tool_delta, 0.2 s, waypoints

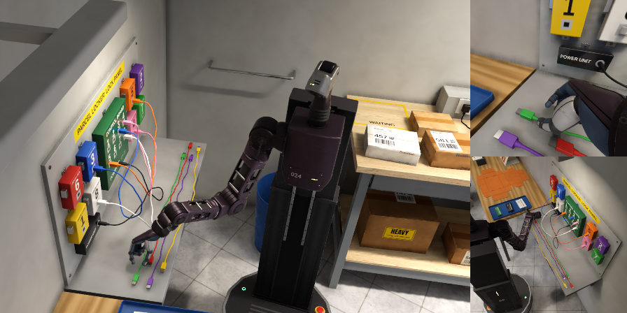R -221 1259 1089, -8 82 -56, -99 -1 13, 12, tips 12 22 104, 13 57 105, 5 36 62, -8 34 55, -18 32 50. Base. Camera 2152, 5 59 80, 100 -8 0

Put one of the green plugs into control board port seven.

R504499509500499501501t500500500i500500500m500500499r500500499l501500499 B500500500
